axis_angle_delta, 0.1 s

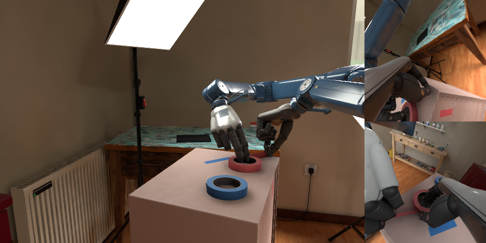R 514 -447 877, -21 24 -95, 61 79 7, 14, tips 22 50 176, 33 85 178, 9 86 177, -14 61 80, -31 59 72. L 386 -438 873, 31 -5 -95, 4 100 -4, 0, tips 21 -58 176, 24 -73 178, 9 -62 92, -14 -58 82, -31 -58 74. Camera 1172 228 1177, -51 -84 -19, -86 52 -1

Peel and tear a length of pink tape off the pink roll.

right position: 0.0 0.0 0.0; rotation: -0.29 -0.12 -0.95 0.1; gripper: 0.0; thumb: 0.3 2.9 -1.1; index: -0.2 -1.5 -0.5; middle: -0.1 -1.4 -0.6; ring: 0.0 0.0 0.0; little: 0.1 0.0 0.0
left position: -0.1 0.3 0.0; rotation: -1.00 0.03 -0.03 9.4; thumb: 0.4 -3.0 -1.3; index: 0.6 3.0 -1.4; middle: 0.0 -0.1 -0.2; ring: -0.1 -0.2 -0.1; little: 0.0 0.0 -0.1
